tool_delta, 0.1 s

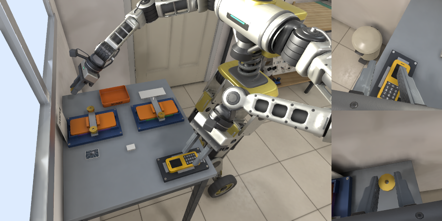R -348 577 661, -66 70 -27, -37 1 93, 26. L 106 525 328, -47 82 -32, -57 -1 82, 38. Base. Camera 650, 4 72 69, 100 -6 0

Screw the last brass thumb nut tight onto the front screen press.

R492486460502499497474 L500500500
